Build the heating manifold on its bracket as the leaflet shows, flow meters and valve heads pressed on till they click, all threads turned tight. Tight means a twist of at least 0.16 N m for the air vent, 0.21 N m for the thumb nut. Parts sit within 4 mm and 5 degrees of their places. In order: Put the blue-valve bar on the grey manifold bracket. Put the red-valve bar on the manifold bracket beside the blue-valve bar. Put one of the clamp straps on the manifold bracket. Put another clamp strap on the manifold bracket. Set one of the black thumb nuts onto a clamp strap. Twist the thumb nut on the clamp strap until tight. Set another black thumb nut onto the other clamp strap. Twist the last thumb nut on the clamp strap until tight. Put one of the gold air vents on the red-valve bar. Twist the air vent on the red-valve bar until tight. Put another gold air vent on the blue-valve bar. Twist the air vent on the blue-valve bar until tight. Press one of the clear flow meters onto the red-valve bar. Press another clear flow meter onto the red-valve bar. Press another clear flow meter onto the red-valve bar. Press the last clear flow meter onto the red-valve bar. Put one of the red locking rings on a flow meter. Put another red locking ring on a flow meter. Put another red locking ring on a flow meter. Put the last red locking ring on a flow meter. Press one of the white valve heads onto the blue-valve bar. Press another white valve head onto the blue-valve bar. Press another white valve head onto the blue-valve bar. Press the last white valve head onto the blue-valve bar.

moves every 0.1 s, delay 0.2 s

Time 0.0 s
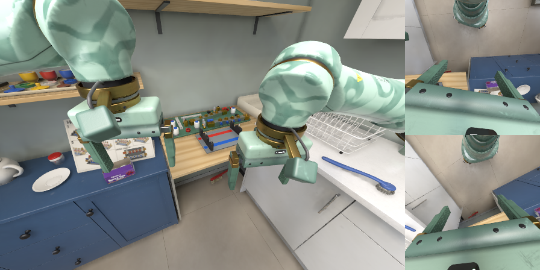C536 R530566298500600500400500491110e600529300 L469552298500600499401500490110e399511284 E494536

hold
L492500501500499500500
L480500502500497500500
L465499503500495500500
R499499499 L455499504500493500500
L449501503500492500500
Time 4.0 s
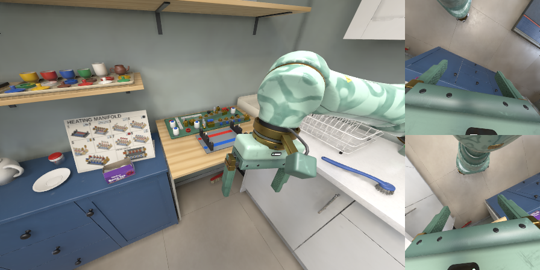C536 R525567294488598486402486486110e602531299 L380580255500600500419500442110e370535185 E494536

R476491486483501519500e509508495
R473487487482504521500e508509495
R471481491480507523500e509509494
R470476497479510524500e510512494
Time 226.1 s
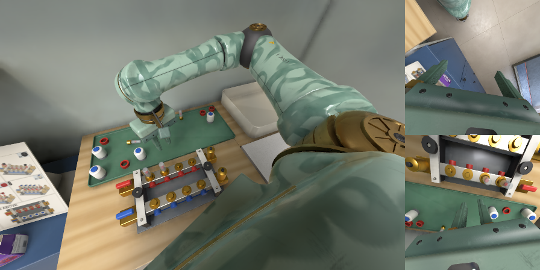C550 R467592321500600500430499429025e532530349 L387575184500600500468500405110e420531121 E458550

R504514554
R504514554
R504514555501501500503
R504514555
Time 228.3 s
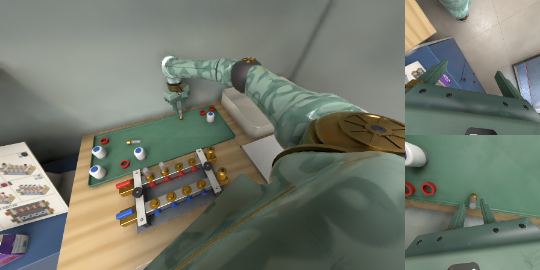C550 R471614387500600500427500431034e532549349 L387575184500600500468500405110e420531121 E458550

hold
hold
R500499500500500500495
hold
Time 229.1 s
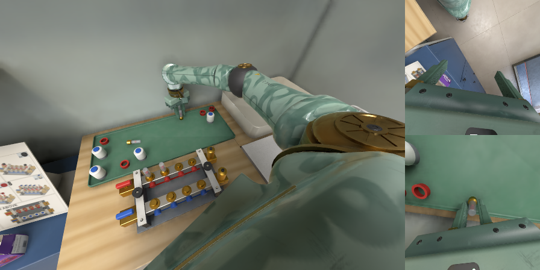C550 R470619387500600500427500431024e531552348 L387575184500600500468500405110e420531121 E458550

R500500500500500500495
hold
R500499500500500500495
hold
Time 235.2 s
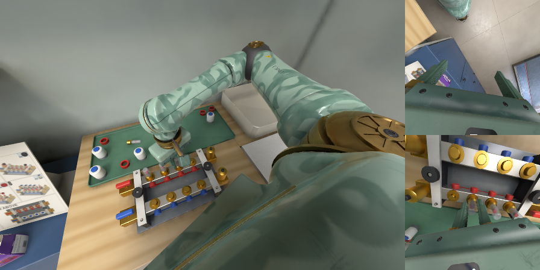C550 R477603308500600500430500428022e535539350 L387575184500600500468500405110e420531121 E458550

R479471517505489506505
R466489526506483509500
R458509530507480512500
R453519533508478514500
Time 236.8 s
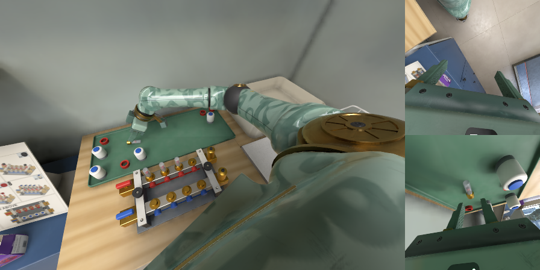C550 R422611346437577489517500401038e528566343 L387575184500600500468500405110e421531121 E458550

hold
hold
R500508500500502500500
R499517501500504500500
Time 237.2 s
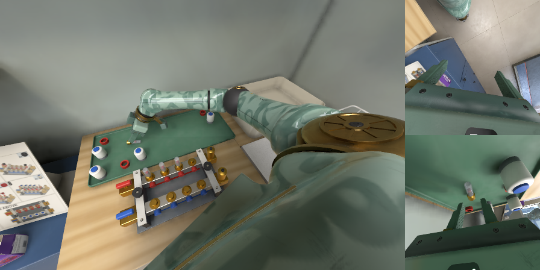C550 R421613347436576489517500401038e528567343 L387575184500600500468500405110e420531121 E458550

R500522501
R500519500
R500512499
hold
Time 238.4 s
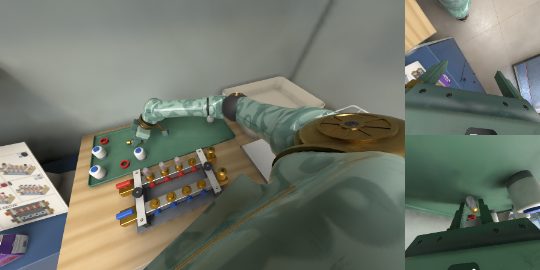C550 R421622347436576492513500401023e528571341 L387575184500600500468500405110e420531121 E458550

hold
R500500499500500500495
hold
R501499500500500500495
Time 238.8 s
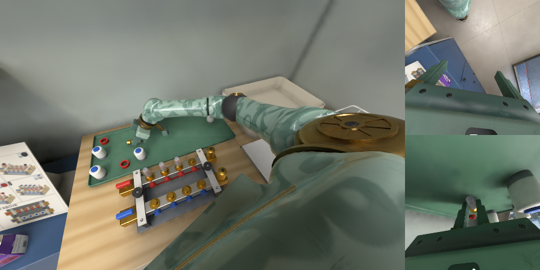C550 R421622347436576492513500401015e527571341 L387575184500600500468500405110e420531121 E458550

hold
hold
hold
R500487500500499500500
R502476501501497498500
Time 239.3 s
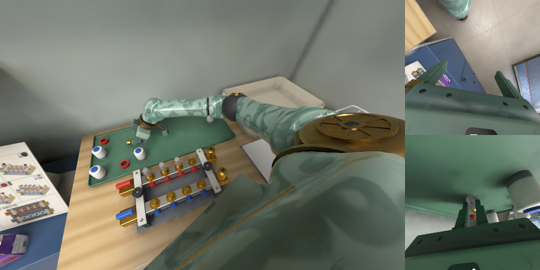C550 R421622347436577492513500401015e528571341 L387575184500600500468500405110e420531121 E458550

R510471505502489491500
R519476509504480484500
R524485512507474478500
R526497513511474473500
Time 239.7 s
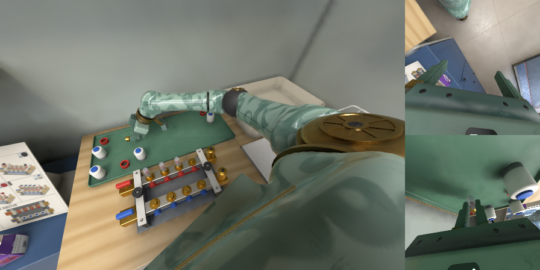C550 R423614348441580489519501402015e527566343 L387575184500600500468500405110e420531121 E458550

R527502515515474471500
R526501517518474472500
R525500519521474474500
R524500520523475477500
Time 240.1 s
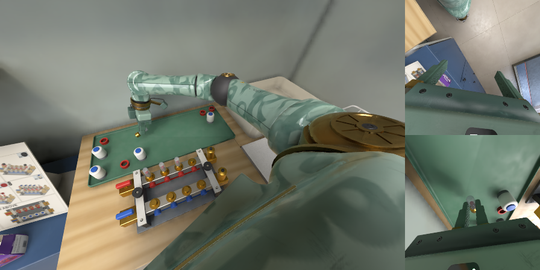C550 R433612353477596486553501415015e516556343 L387575184500600500468500405110e420531121 E458550

R523500520525475479500
R522499520526474481500
R521498521528474483500
R519497521530474486500e509496506
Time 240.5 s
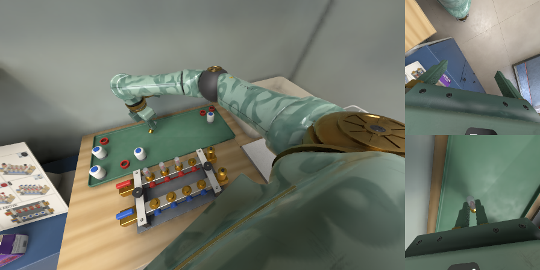C550 R443612360511598516580501440015e508551341 L387575184500600500468500405110e420531121 E458550

R517497520530474490500
R515497519529475493500
R513496517524477496500
R511498513518480498500
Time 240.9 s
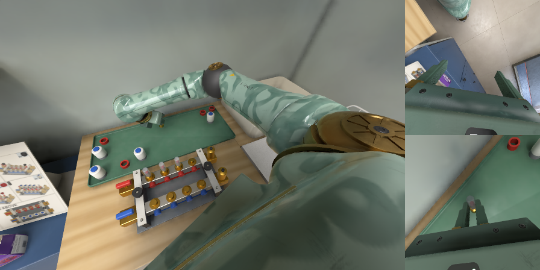C550 R451611369515578560597501474015e512549343 L387574184500600500468500405110e421531121 E458550

R506499507510488499500
hold
hold
R500504499
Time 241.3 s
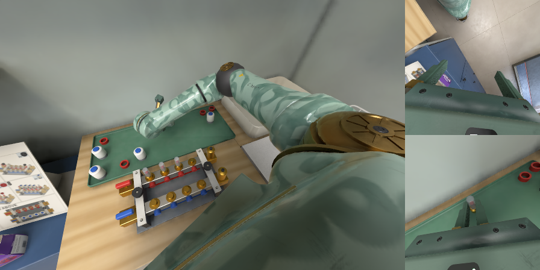C550 R455611374499558581600500501015e521550346 L387574184500600500468500405110e420531121 E458550

R501509500
R501512500500499500500
R500511500
R500511500
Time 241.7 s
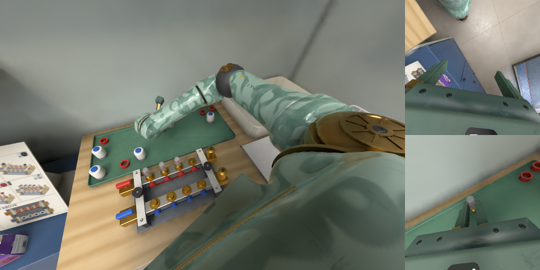C550 R456612375499558581600500501015e521551345 L387574184500600500468500405110e420531121 E458550

R500510499
R501506499
hold
hold
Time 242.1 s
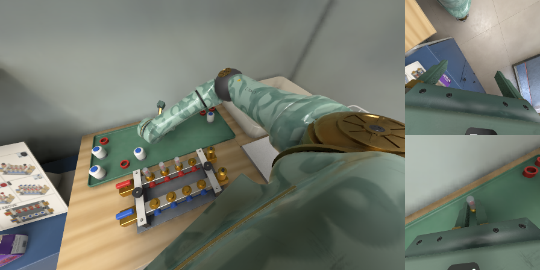C550 R455617374498558581600500502015e520554345 L387574184500600500468500405110e421531121 E458550

hold
R500500500500500500523
hold
hold
R500499500
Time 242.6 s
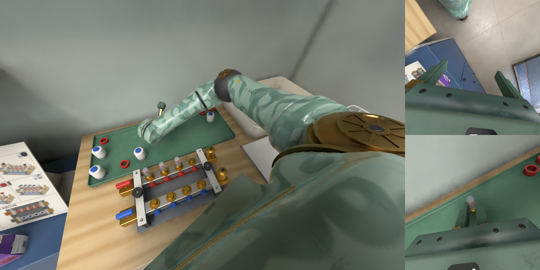C550 R456618374498558581600500502015e520554345 L387574184500600500468500405110e421531121 E458550

R500495497
R500489491
R501481488
R501472491
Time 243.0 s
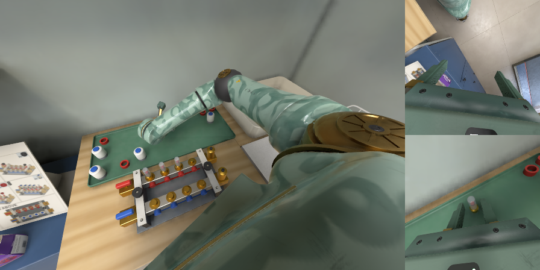C550 R455617374498558581600500502038e520554345 L387574184500600500468500405110e420531121 E458550

R501470494e503482504
R500474496
R500484497
R500493499
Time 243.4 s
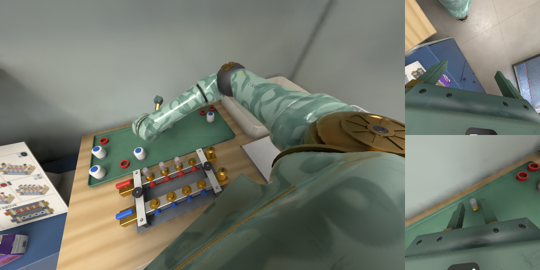C550 R456607370498558581600500503038e521549346 L387574184500600500468500405110e420531121 E458550

R500498500
hold
hold
R502501502493510501500
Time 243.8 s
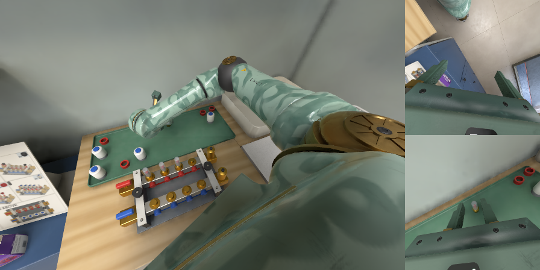C550 R456603369498558581600500503038e521547346 L387574184500600500468500405110e420531121 E458550

R504501503486520501500
R505501503480528503500
R505502502478532506497
R504502501478533509500
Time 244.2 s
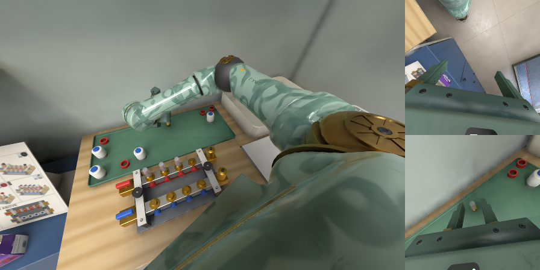C550 R457604370511569572599500484038e519546346 L387574184500600500468500405110e420531121 E458550

R503501501479533511500
R501501501480534514500
R499501501482533516500
R498500502484533519500
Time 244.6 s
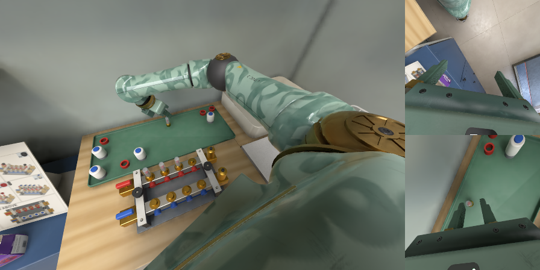C550 R458604371527589536580500440035e515544344 L387574184500600500468500405110e420531121 E458550

R497500503486533520500
R497499504490534519500
R497500505494533515500
R498506505498525509500
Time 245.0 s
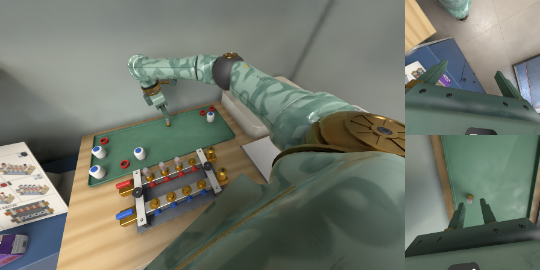C550 R456604372510599505542500409035e518544346 L387574184500600500468500405110e420531121 E458550

R500512503500515503500
R500510501500506501500
R500504500500502500500
hold
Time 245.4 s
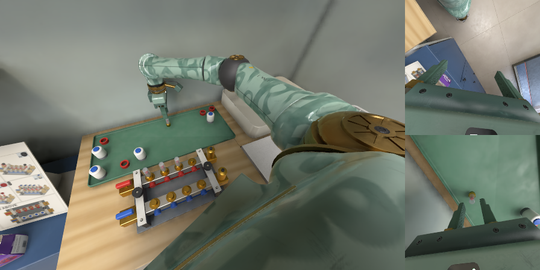C550 R456607374500600500512500401035e523546347 L387574184500600500468500405110e420531121 E458550

hold
R500511501
R500522501501500500500
R500528500
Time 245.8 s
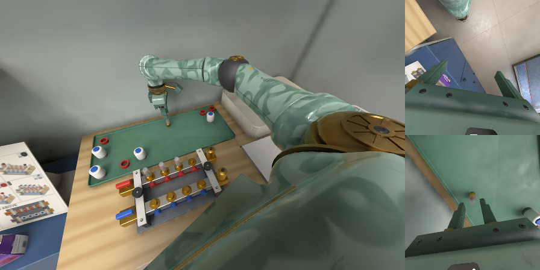C550 R456608374500600500511500401035e523547347 L387574184500600500468500405110e420531121 E458550

R500525500
R501516500
hold
hold
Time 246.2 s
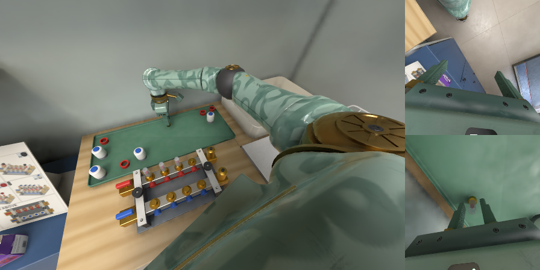C550 R456619374500600500511500401035e521552346 L387574184500600500468500405110e420531121 E458550

R500499500500500500495
hold
R500499499500500500495
hold
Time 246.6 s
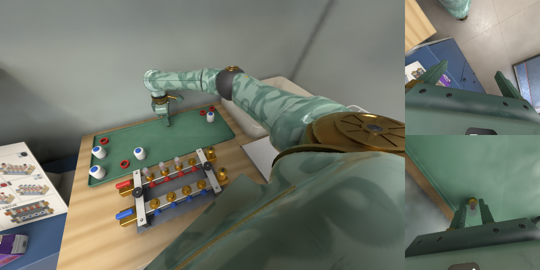C550 R456619374500600500511500401030e521553345 L387574184500600500468500405110e420531121 E458550

R501500500500500500495
hold
R500500500500500500495
hold
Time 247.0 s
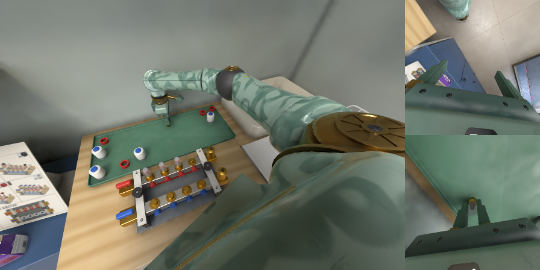C550 R456619374500600500511500401020e521553345 L387574184500600500468500405110e420531121 E458550

R500499500500500500495
hold
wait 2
R502489495500502500500e506491503
R506480489500504500500e512484507
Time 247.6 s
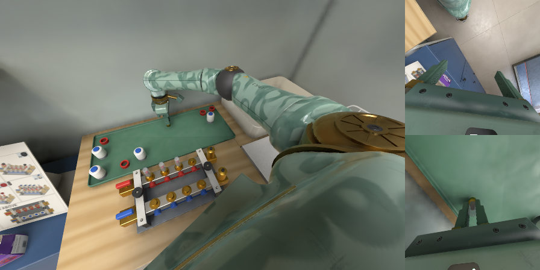C550 R456619374500600500511500401015e521553345 L387574184500600500468500405110e420531121 E458550

R513478479500509500500
R518483468500515500500
R521486462500518500500
R522487460499518500500
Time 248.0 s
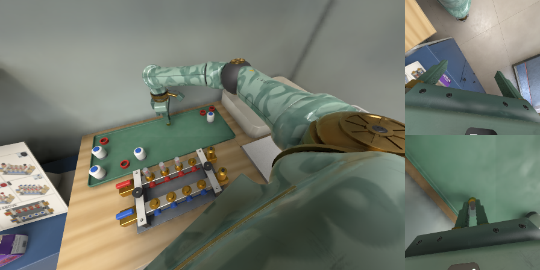C550 R458613370500600501504501400015e527548348 L387574184500600500468500405110e421531121 E458550

R523487459499518500500
R522486460500518500500
R522486460500518500500
R522487460499518499500
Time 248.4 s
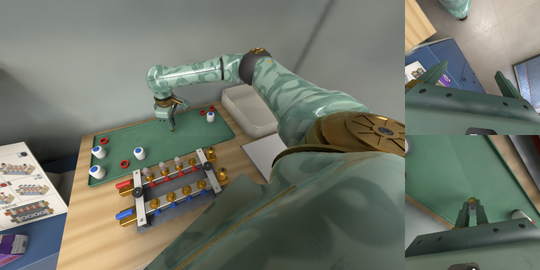C550 R466607354499600501479501402015e539543350 L387574184500600500468500405110e420531121 E458550

R522487460499518499500
R522486460500518500500
R521486461500518500500
R521486460499518500500
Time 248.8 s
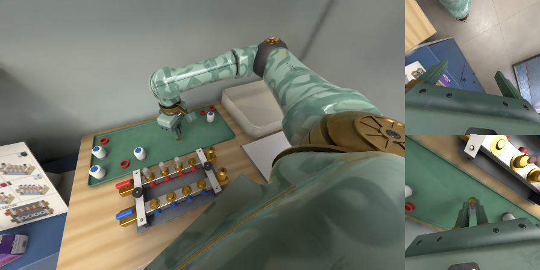C550 R475602337500600501455501411015e546537350 L387574184500600500468500405110e420531121 E458550

R521486460499518500500
R521489462500518500500
R516498472500513499500
R510507483499508499500
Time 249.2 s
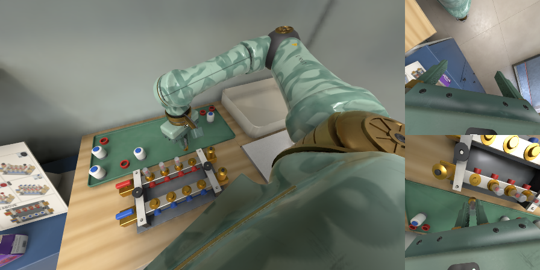C550 R484597321500600501434500425015e549531350 L387574184500600500468500405110e420531121 E458550

R504507492499504500500
hold
hold
hold
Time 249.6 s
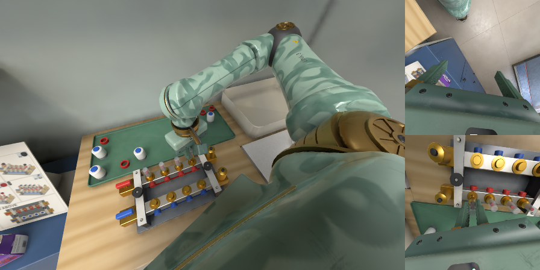C550 R488598312500600500425500434015e549530350 L387574184500600500468500405110e420531121 E458550

R501502500499500500500
R502505500498500500500
R502507500
R501507500
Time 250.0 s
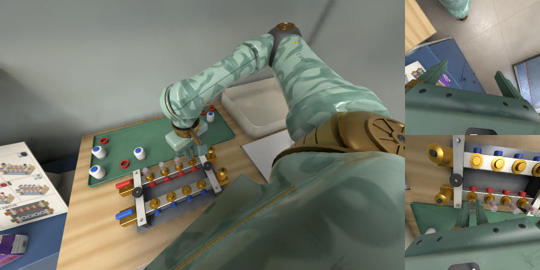C550 R489598312500600500424500435015e549530350 L387574184500600500468500405110e421531121 E458550

R500507500
R500507500
R500504500
R500501500
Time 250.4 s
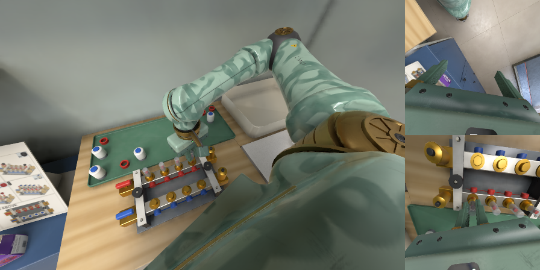C550 R489601312500600498424499435015e550533350 L387574184500600500468500405110e420531121 E458550

hold
hold
R500504500500499500504
R500508499
R501509499
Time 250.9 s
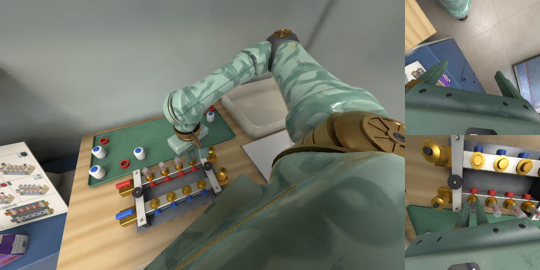C550 R489603313500600498424499434015e550533350 L387574184500600500468500405110e420531121 E458550

R501510499
R501511499
hold
hold
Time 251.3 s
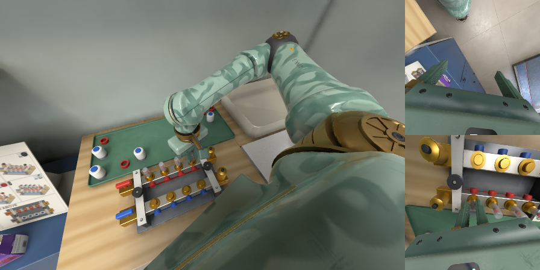C550 R489604313500600499425499434015e549534350 L387575184500600500468500405110e420531122 E458550

hold
hold
R501504499
R500499499
R500498499
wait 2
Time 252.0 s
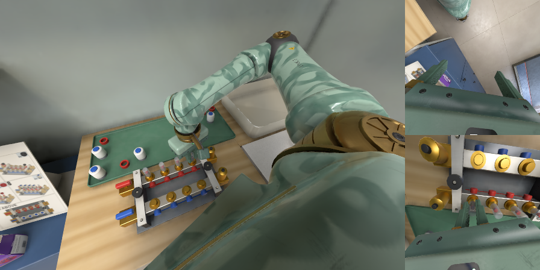C550 R489603312500600498425499434015e550534350 L387574184500600500468500405110e420531121 E458550

hold
R500498499499500499510
R500498499499500499507
hold
hold
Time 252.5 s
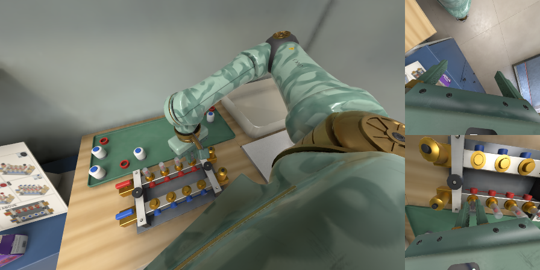C550 R489604312500600498425499434021e550534350 L387574184500600500468500405110e420531121 E458550

R501498500
R501488500
R499476501
R491466501501500500503
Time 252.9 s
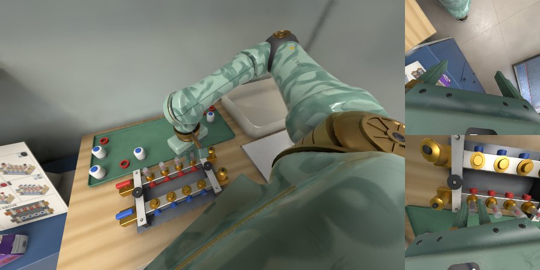C550 R489603312501600498425499434022e550534350 L387574184500600500468500405110e420531121 E458550

R482465502501500500506
R468481503
R456500504500500500505
R450512504500499500500
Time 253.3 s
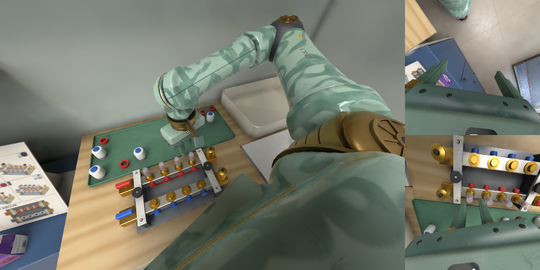C550 R485591313500600499425499434028e547525349 L387574184500600500468500405110e420531121 E458550

R449514504500499500504
R449514504501499501500
R449513504501499501504
R449514505501499501500
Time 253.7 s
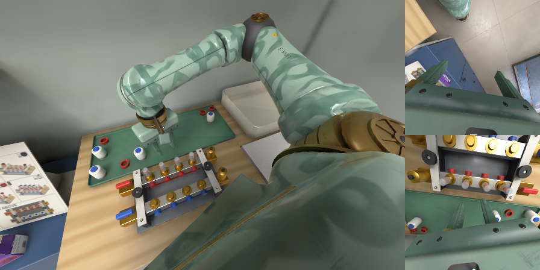C550 R466593315501600498426500433037e529526348 L387574184500600500468499405110e421531121 E458550

R449514505501499501505
R450514504501499501500
R450514504501499501504
R450514504501499501500
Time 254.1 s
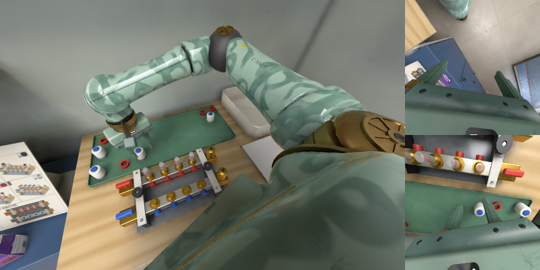C550 R445598317501600499426500432046e511531343 L387574184500600500468499405110e421531121 E458550

R453514504501499501500
R468516503
R484517502501499501500
R496512501
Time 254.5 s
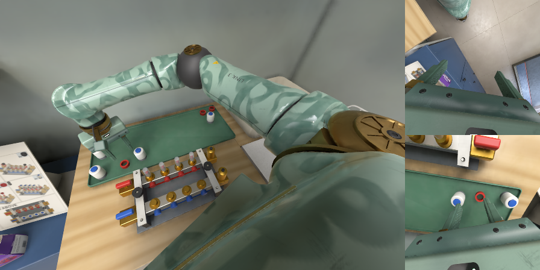C550 R425603318501600499427500431050e494537333 L387574184500600500468500405110e421531121 E458550

hold
hold
hold
hold
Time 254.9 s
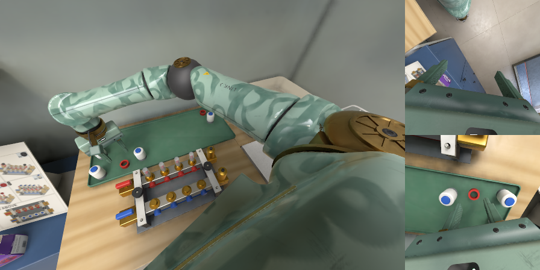C550 R420608319501600500428500431050e491541329 L387574184500600500468500405110e420531121 E458550

hold
R501501501
hold
R500500500
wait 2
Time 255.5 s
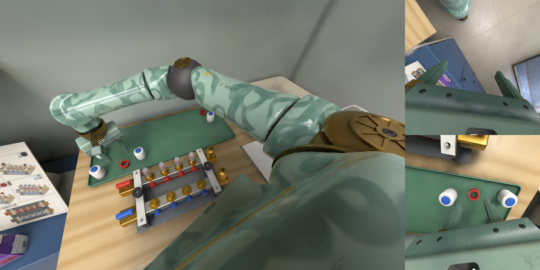C550 R420608319500600500428500431050e491541330 L387574184500600500468500405110e421531121 E458550

R500509498500500501500
R500519497
R501526497
R500527498
R500524499
